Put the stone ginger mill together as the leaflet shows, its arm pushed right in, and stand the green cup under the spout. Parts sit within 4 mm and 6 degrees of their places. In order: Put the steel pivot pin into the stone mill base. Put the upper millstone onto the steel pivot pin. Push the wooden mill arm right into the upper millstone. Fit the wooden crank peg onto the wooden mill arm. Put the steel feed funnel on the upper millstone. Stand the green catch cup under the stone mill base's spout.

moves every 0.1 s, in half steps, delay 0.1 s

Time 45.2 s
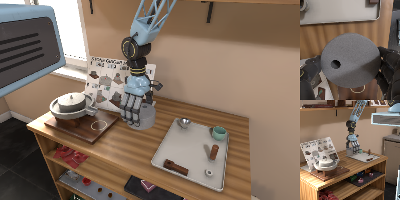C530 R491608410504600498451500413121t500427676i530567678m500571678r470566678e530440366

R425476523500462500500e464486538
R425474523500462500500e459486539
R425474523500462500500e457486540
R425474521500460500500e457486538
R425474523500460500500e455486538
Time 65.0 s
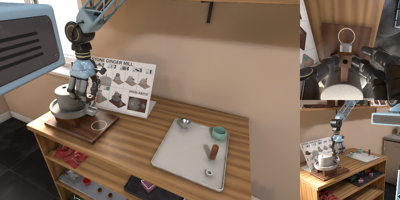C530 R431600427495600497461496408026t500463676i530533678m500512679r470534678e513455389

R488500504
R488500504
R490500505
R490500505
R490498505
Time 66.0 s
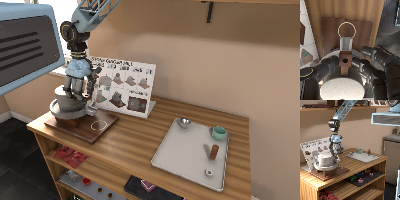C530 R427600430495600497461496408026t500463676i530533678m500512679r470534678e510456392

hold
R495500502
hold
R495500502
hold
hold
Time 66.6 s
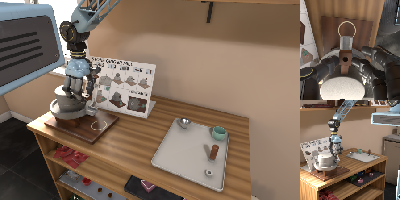C530 R426600430495600497461496408026t500463676i530533678m500512679r470534678e509456393

hold
R496500501
R495500502
R495500502
R497500501
hold
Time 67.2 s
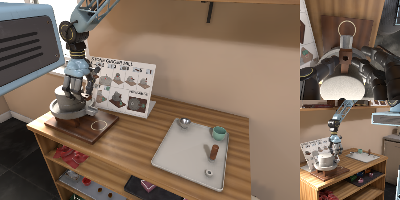C530 R425600430495600497461496408026t500463676i530533678m500512679r470534678e509456393

hold
Rt500493500m500508499
Rt500490500
Rt500487500m500508499
Rt500495500m500510500
Rt500501500m500511500
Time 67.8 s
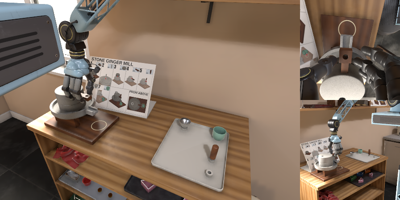C530 R425600430495600498461496408040t500455676i530533678m500519678r470534678e509456393

Rt500504500m500510500
Rt500504500m500506500
hold
hold
R513494494i500507500m500510500r500507500e515498488
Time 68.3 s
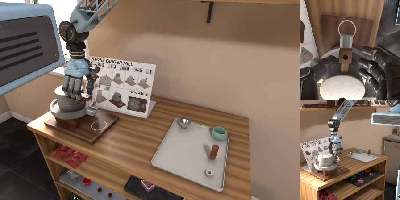C530 R425600430495600498461496408051t500456676i530533678m500530678r470534678e509456393

R530488487t500498500i500510500m500513500r500510500
R555486477500498500500
R576486469499492497500
R591492464498488495500e547472450
R596500461498484495500e547478449
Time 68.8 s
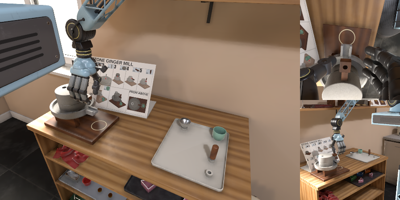C530 R436597426496600497463496407064t500455676i530542678m500542678r470543678e516452386

R600506462498482493500e542480451
R602510461496482492500e537480454
R600512462496480492500e535482455
R600512462496480492500e530482457
R600514462497480490500e526484460
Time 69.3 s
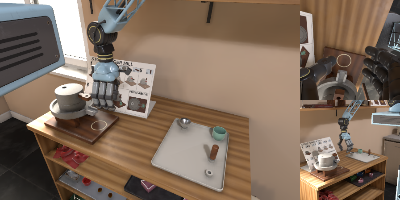C530 R462599416502600495479496402065t500455676i530543678m500543678r470543678e528447373

R598516462499480491500e527486459
R598514462499478491500e525484458
R600514461499478491500e523484459
R600514462499480491500e523486459
R598514462499480491500e523488459
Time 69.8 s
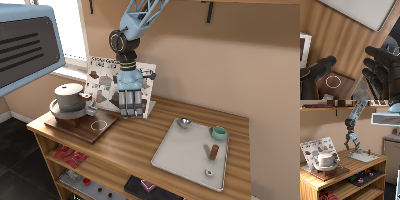C530 R489603406510599495498496400065t500455676i530543678m500543678r470543678e535442361

R598514462501480492500
R598514462501478492500
R600514461501478490500
R600516461501480490500e522496455
R598516462501480492500e523500453
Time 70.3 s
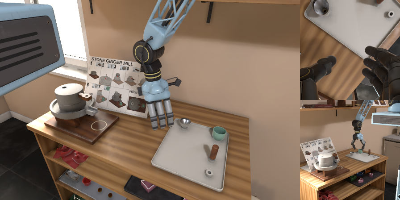C530 R519607395519598499519495402065t500455676i530543678m500543678r470543678e542439348

R600514462503480492500e521500452
R600514462503478491500e521500452
R598514460503478491500e521502450
R598514460503480492500e523508446
R598514462503480492500e520506448
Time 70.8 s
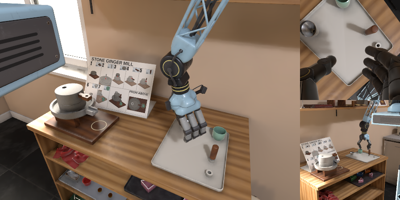C530 R543611386526597505536495407065t500455676i530543678m500543678r470543678e546439337

R595514463503480492500
R583514467504482493500
R563510475504488495500
R542506483503492497500
R520502492501496496500
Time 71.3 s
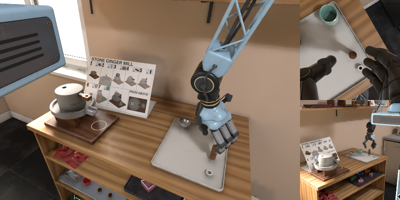C530 R566615377529595512551495414065t500455676i530543678m500543678r470543678e550441326

R505500498501498498500
hold
hold
R497512501t500502500i500498500m500498500r500498500
R497526501t500505500i500495500m500495500r500495500
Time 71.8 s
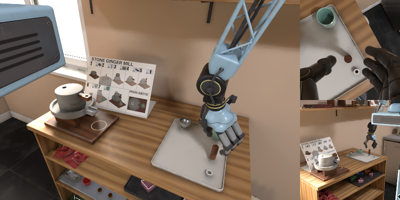C530 R569615376530594513553495415065t500455676i530543678m500543678r470543678e551442324

R500546500i500491500m500491500r500492500
R503560499t500505500i500495500m500495500r500495500
R500564500t500505500i500495500m500495500r500495500
R500556500t500506500i500496500m500496500r500495500e512562496
R498540499t500504499i500497500m500498500r500498500e510544491
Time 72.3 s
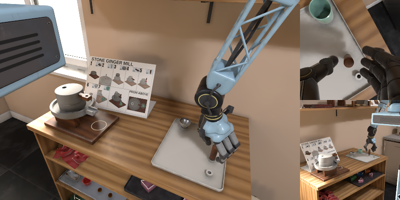C530 R569627376530595513552495415052t500460676i530536678m500536678r470536678e554454324

R498524499t500512497i500493499m500493499r500494499
R500510500t500502500i500499500m500499500r500499500
hold
hold
Rt500508500m500489500
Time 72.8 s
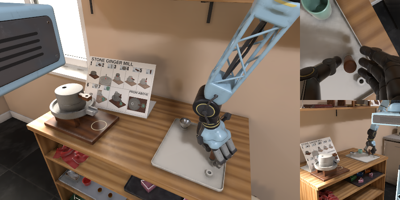C530 R569634376530594513552495415042t500467676i530532678m500532678r470532678e555461323

Rt500509500m500490501
Rm500490500
Rm500492500
hold
Rm500495499
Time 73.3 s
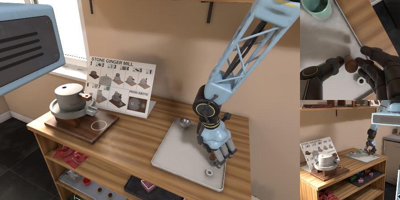C530 R569633376530594513552495415022t500475676i530532678m500520679r470532678e555461323

Rm500493498
Rt500503500m500491498
Rm500489497
Rt500505499m500489497
Rt500507498m500489496
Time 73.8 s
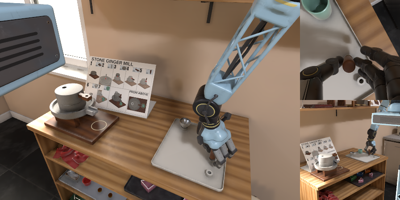C530 R569633376530594513552495415020t500473677i530532678m500516679r470532678e555461323

Rt500509497
hold
R500490500
R500478500
R500470500
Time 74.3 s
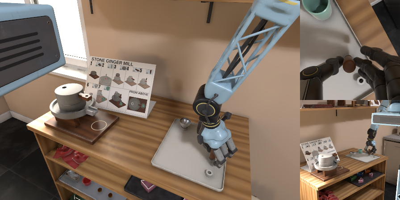C530 R569632376530594513552495415019t500474676i530532678m500517679r470532678e555460323

R498462499
R486446504500496500500
R467434510500492500500
R438438521500486500500
R416450530499480502500e484458516
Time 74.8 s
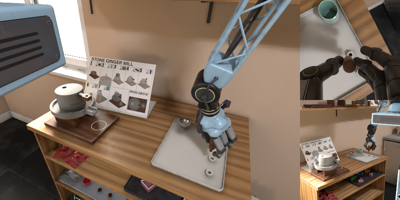C530 R562617378530594515557495418019t500474676i530532678m500517679r470532678e552445324

R403462536499478502500e486472523
R398468537500476500500e485480531
R397472536500476500500e486484535
R397476534500476500500e484488539
R397478536500474500500e483490543
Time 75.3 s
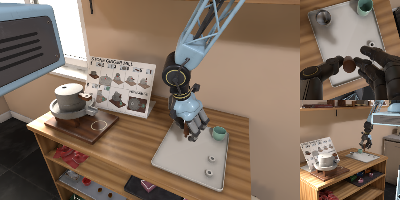C530 R535609388526594521573495432019t500474676i530532678m500517679r470532678e548439332

R397478536499474502500e479492548
R397478536499476502500e475492553
R397478536500476500500e475492555
R397478536500474500500e472494558
R398476537500474500500e469492559
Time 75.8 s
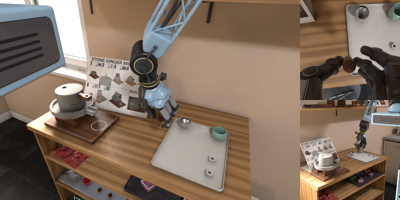C530 R507603397520594526587495451019t500474676i530532678m500517679r470532678e542437346

R398476537499476502500
R397478536499476502500
R397478536500476500500
R397478536500476500500e452492566
R397478536499474502500e452492560
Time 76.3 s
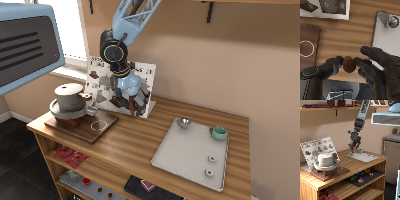C530 R480597407514594530596494472019t500474676i530532678m500517679r470532678e530435364

R398478537499474502500
R399478535500476500500
R397476536500476500500
R397476536500476500500
R398478537499474502500e433486553
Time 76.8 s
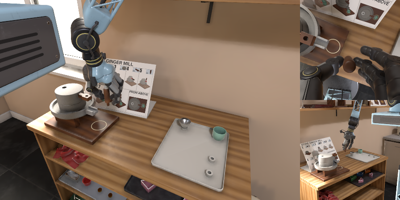C530 R452591417507594532600494494019t500474676i530532678m500517679r470532678e513430381

R403478536499476502500e436488546
R413480531502478501500
R433484523502484501500
R454490516499490502500
R478496507499494502500
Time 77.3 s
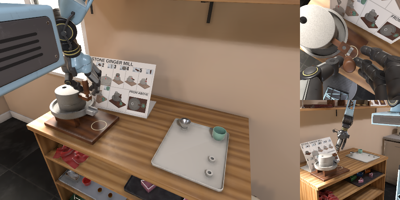C530 R432586424501594533599495511019t500474676i530532678m500517679r470532678e500428389

R495498502
hold
hold
R500500500
R499502504
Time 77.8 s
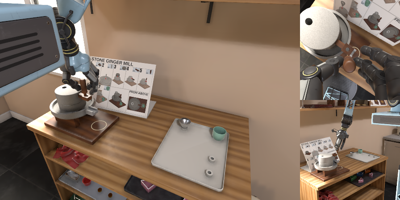C530 R431586424500594533599495513019t500474676i530532678m500517679r470532678e498427390

R500502506
R499504510
R498504512501500498500
R498504512
R497502509
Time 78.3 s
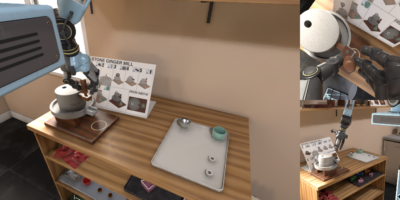C530 R430587427501594533599495513019t500474676i530532678m500517679r470532678e497427391

R497502509
R497504509
R499504510
R499504510
R499504510
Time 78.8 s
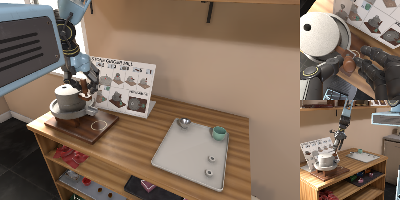C530 R430588429501594533599495513019t500474676i530532678m500517679r470532678e495428393

R497506509
R498508506
R499510502
R500510500
R500510500
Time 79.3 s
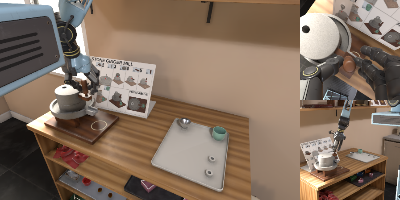C530 R429590431501594533599495513019t500474676i530532678m500517679r470532678e495430394

R500510500
R500512500
R500512500
R500512500
R500510500
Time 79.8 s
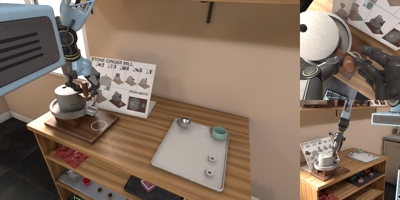C530 R429593431501594533599495513019t500474676i530532678m500517679r470532678e495434396

R500508500
hold
R501502498
R500500500
hold
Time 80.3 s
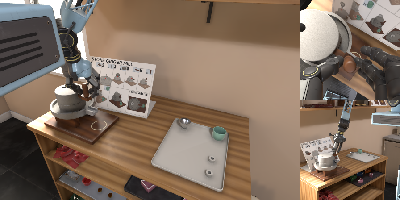C530 R429594431501594533599495513019t500474676i530532678m500517679r470532678e495435396

hold
hold
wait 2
Rt500488500m500510500
Rt500482499m500508498
Rt500483498m500508498
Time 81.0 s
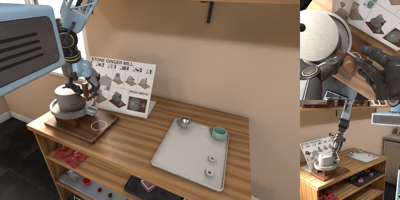C530 R429594431501594533599495513026t500471676i530532678m500520678r470532678e495435396

Rt500493499m500511499
Rt500504500m500509501
Rt500507501
Rt500507501
hold
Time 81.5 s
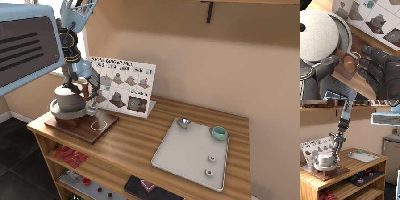C530 R429594431501594533599495513044t500465676i530532678m500532678r470532678e495435396

hold
hold
hold
R500486494t500496500i500503500m500503500r500503500
R502468488t500492500i500507500m500506500r500506500
R505442479t500489500i500510500m500509500r500509500
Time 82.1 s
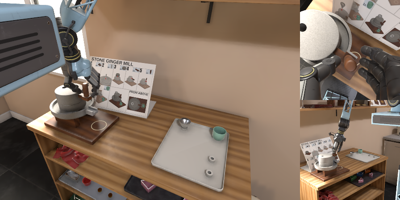C530 R429593430501594533599495513045t500465676i530533678m500534678r470534678e495434396

R515426469500502500500t500488500i500511500m500511500r500511500
R540430463502506501500t500489500i500510500m500510500r500510500
R567448464502510501500t500493500e546446435
R589482469502512501500e566480438
R600514479502512501500
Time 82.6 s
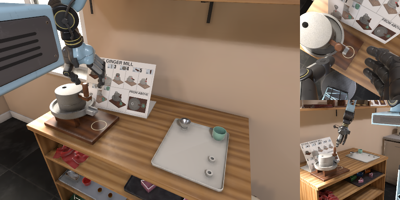C530 R440577422503594535600494508072t500451676i530547678m500547678r470547678e500417384

R602534486504514501500
R601538490504516501500
R599540494504518499500e570542456
R599542500504522499500e565546459
R597542506504528499500e560548461
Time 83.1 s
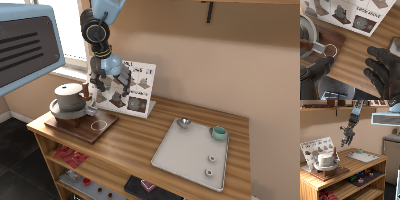C530 R466586420507593537600495493073t500451676i530547678m500547678r470547678e519423371

R596542510504530499500e552548465
R595542512504530499500e545544469
R597542512503528499500e537540473
R598542510503526499500
R599540509503522499500
